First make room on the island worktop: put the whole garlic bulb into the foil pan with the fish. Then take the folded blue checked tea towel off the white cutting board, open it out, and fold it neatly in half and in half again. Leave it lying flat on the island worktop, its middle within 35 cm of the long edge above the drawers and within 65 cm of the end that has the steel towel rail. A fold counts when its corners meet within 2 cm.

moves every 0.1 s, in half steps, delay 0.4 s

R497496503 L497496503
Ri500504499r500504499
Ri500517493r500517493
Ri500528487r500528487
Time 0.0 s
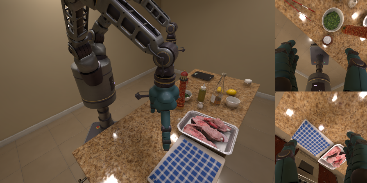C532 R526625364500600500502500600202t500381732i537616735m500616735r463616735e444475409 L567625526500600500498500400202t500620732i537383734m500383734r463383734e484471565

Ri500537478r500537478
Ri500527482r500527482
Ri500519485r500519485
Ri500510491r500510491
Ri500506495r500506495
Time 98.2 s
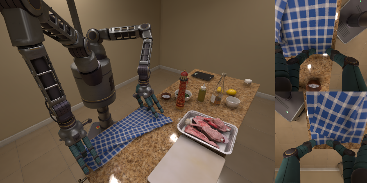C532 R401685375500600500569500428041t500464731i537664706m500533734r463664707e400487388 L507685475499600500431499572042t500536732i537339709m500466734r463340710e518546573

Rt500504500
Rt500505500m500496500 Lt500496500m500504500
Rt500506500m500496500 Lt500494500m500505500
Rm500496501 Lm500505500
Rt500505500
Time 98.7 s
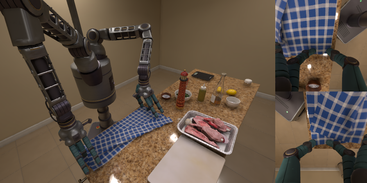C532 R401685375500600500569500428039t500465732i537664706m500532734r463664707e400487388 L507685475499600500431499572041t500536732i537339710m500467734r463340711e518546573

Rt500506500m500496501 Lt500494499m500505500
Rm500496501 Lm500505500
Rt500506499m500496500 Lt500494499
Rt500506499m500495500 Lt500495500m500504500
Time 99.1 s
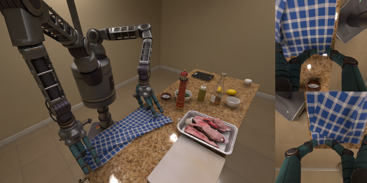C532 R401685376499600500569501428031t500468732i537664706m500527734r463664707e400487388 L507685475499600500431499572033t500533732i537340710m500472734r463341711e518546573

Rm500496500 Lm500504500
Rt500505500m500496501 Lt500496500
Rt500505500m500497501 Lt500495500m500504500
Rt500505500m500496501 Lm500504500
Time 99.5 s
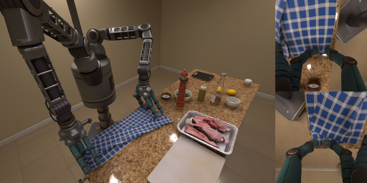C532 R401685376499600500569501428022t500472732i537664706m500522734r463664707e400487388 L507685475499600500431499572025t500530732i537340710m500477734r463341711e518546573

Rt500505500m500496501 Lt500495500
Rt500506500m500496501 Lt500495500m500504501
Rm500496500 Lt500495500m500504501
Rt500506499m500495500 Lt500494500m500505500
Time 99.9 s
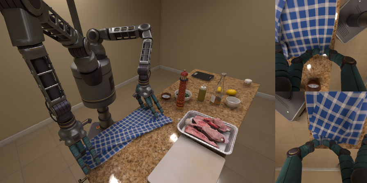C532 R401685376499600500569501428014t500475732i537664706m500517734r463664707e400487388 L507685475499600501431499572019t500528732i537340710m500481734r463341711e518546573

Rt500506499m500495500 Lt500499500m500506500
Rm500495500 Lt500497499m500503499
Rt500506500m500501500 Lt500490497i500499499m500513495r500498498
R500508500t500505498i500499501m500494497r500499501 Lt500483494i500503503m500521490r500502502
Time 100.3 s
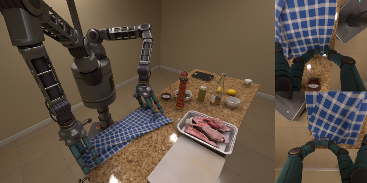C532 R401685376499600501569501428005t500478732i537664706m500511734r463664707e400487388 L507685475499600501431499572013t500526732i537340710m500485735r463341711e518546573

Rt500512495i500495504m500484493r500493506 Lt500479492i500508507m500527487r500507506
Rt500517493i500490509m500474488r500490508 Li500511508r500510507
Rt500519492i500489509m500473487r500490508 Li500511508r500510507
Ri500490508r500490508 Li500511507r500507505
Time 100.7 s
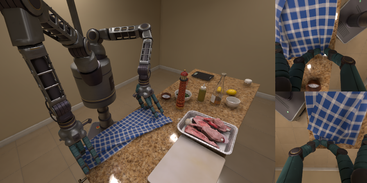C532 R401685376499600501569501428001t500480733i537664706m500509735r463664707e400487388 L507685475499600500431499572010t500526733i537340711m500487735r463341712e518546573

Ri500490508r500490507 Li500511507r500501500
Ri500489507r500489507 Li500511507r500498498
Ri500490507r500489507 Li500510506r500497498
Ri500493505r500489507
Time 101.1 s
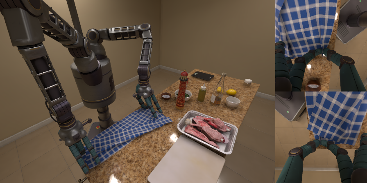C532 R401685376499600501569501428000t500480732i537656714m500509734r463655714e400487388 L507685475499600500431499572000t500521731i537352719m500494732r463356723e518546573

Ri500492505r500489506 Lr500494496
Ri500497502r500489506 Li500503501
Ri500501499r500492504 Li500503501
Ri500500499r500492504 Li500503501
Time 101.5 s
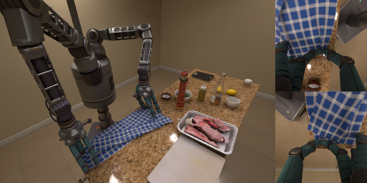C532 R401685376499600501569501428000t500480732i537643723m500509734r463643723e400487388 L507685475499600500431499572000t500521731i537364727m500494732r463364728e518546573

Ri500499500 Li500504502
R501504498i500496502 L502502501i500504502
R501494498i500494503 L502494501i500504501e500502500
R501480498i500494503 L499478502e501496506
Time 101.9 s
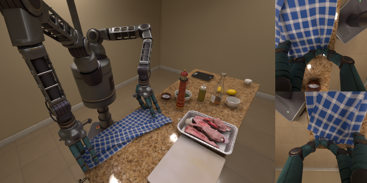C532 R401685376499600501569501428000t500480732i537638727m500509734r463630730e400487388 L507685475499600500431499572000t500521731i537369730m500494732r463363728e518546573

R497458503t500518492i500495502 L497454503i500502500
R496440505i500495502 L499440504
R496448505i500495502 L496450505
R497466503i500495502 L496466502
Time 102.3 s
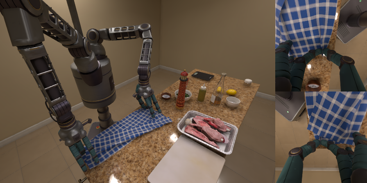C532 R401685375499600500569501428000t500481732i537635728m500509734r463625732e400487388 L507685475499600500431499572000t500521731i537374732m500494732r463363728e518546573

R499486502 L497484500
hold
R499498502
hold
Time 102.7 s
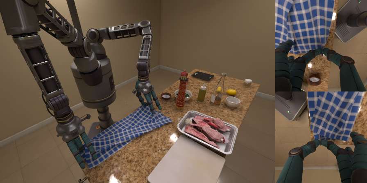C532 R401675375499600499570500428000t500480732i537628731m500509734r463625732e395478394 L507676475500600499431501572000t500521731i537376732m500494732r463363728e518539576

hold
hold
hold
hold
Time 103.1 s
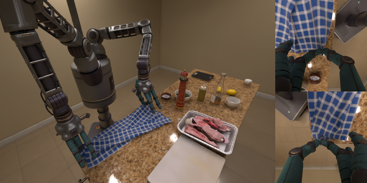C532 R401674375500600500570500428000t500480732i537625732m500509734r463625732e393477395 L507674475500600500431500572000t500521731i537376732m500494732r463363728e518538576

R500488503 L499486502e500504497
R500474503 L500474503e499496502
R500452500 L503452505e496476505
R501432496 L505432504e495464506
R503414493 L506412502e494458508
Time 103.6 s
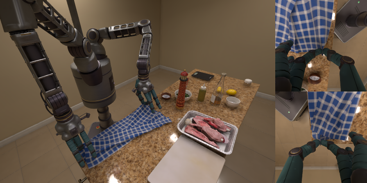C532 R401674375500600500569500428000t500480732i537625732m500509734r463625732e393477395 L507674475500600500431500572000t500521731i537376732m500494732r463363728e518538576

R503404493 L509402502e492454509
R505400494 L510400503e490450510
R505400494e514442572 L509400505e488452508
R504402495e536446573 L507400503e488454508
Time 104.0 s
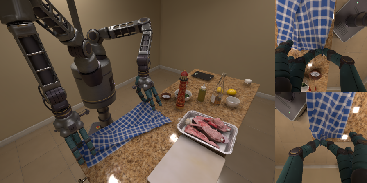C532 R402665375499600499570500428000t500480732i537625732m500509734r463625732e389470402 L508665475500600499431501572000t500521731i537376732m500494732r463364728e517533578

R505398494e545448575 L506398505e487454507
R498398499e542454575 L502398507e485454506
R496398502 L497396510e484454507
R489398507 L492396514e482454509
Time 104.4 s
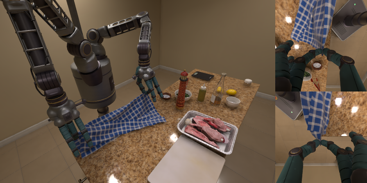C532 R403644373499600499570500428000t500480732i537625732m500509734r463625732e388456419 L510644476500600499431501572000t500521731i537376732m500494732r463364728e515522583

R484398513 L486398517e480452512
R481400518e521472579 L482400519e479454514
R477402522 L478404524e477454515
R467408532 L468410533e477456522
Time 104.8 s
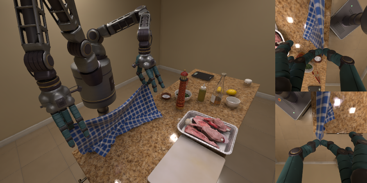C532 R404623372500600499570499428000t500480732i537625732m500509734r463625732e398444437 L512623477500600499431501572000t500521731i537376732m500494732r463364728e511511587

R455422543 L456422545e477458532
R442450559 L444450557e476464542
R433478567 L436478567e478474549
R436500564 L437500565503498503500e484486546
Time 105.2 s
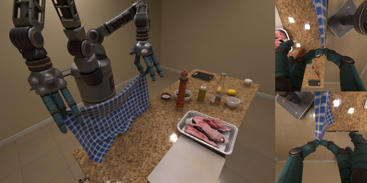C532 R401602376500600499570499428000t500480732i537625732m500509734r463625732e404437457 L509602480501600499431501572000t500521731i537376732m500494732r463364728e506499592

R443508555 L446508554
R460508540 L461510538
R476504524 L477506522
R488500511 L488502511
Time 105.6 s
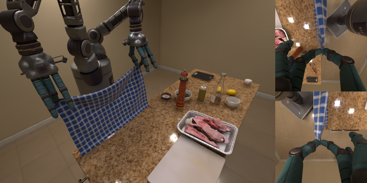C532 R390591387501600499570499428000t500480732i537625732m500509734r463625732e408434473 L498591492502600499431502572000t500521731i537376732m500494732r463364728e500490603

hold
hold
hold
hold
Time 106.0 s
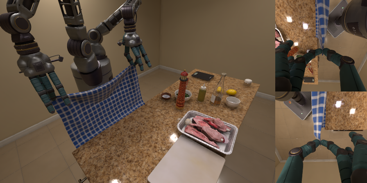C532 R382593395501600499570498428000t500480732i537625732m500509734r463625732e408434476 L489593500501600499430502572000t500521731i537376732m500494732r463364728e497488610

hold
R496498502
R494498501
hold
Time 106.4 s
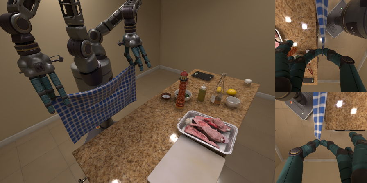C532 R381593395500600500569500428000t500480732i537625732m500509734r463625732e408434476 L489594500500600500430500572000t500521731i537376732m500494732r463364728e497488610

L497496503
R497496503
hold
hold
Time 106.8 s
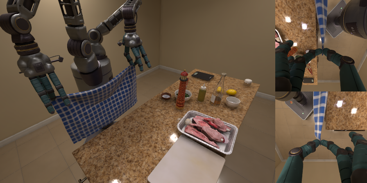C532 R381594395500600500569500428000t500480732i537625732m500509734r463625732e408434476 L489594500500600500430500572000t500521731i537376732m500494732r463364728e497488610

hold
hold
hold
hold
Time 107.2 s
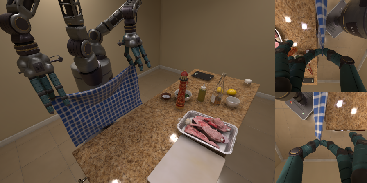C532 R381593395500600500569500428000t500480732i537625732m500509734r463625732e408434476 L489593500500600500430500572000t500521731i537376732m500494732r463364728e497488610

hold
hold
hold
hold
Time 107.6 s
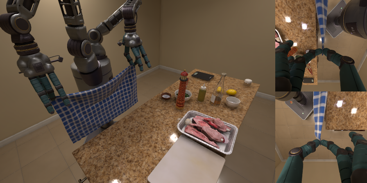C532 R381593395500600500569500428000t500480732i537625732m500509734r463625732e408434476 L489593500500600500430500572000t500521731i537376732m500494732r463364728e497488610

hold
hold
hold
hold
